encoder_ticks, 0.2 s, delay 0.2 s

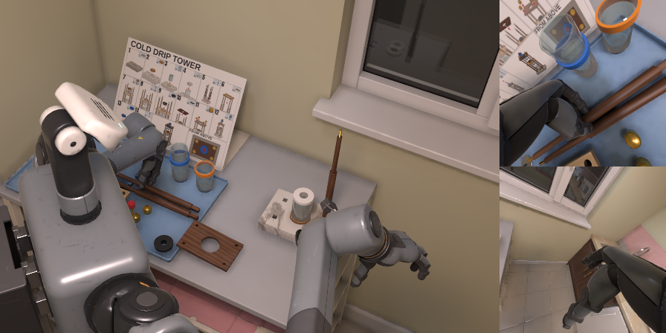R joints 79 94 -65 133 75 -69 64, 542 -224 1279, 0 0 -100, 100 0 0, 96, tips 17 -13 122, 29 106 123, 6 107 125, -18 107 121. L joints -14 28 20 84 26 -73 15, 299 575 811, -39 -27 -88, -67 -58 47, 16, tips 16 -28 124, 25 -61 125, 6 -61 126, -14 -60 121. Torso joints 809. Base. Camera -14 -780 2315, 30 62 -72, 91 -40 3
2947,3119,1307,3556,2898,1265,2773,96,17,-13,122,29,106,123,6,107,125,-18,107,121,1889,2365,2279,2999,2349,1215,2217,16,16,-28,124,25,-61,125,6,-61,126,-14,-60,121,809,0,0,2048

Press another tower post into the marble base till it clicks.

2947,3119,1307,3556,2898,1265,2773,96,17,-13,122,29,106,124,6,107,125,-18,107,121,1889,2365,2279,2999,2349,1215,2217,0,23,-70,104,23,-38,115,6,-48,118,-13,-55,121,809,0,0,2048
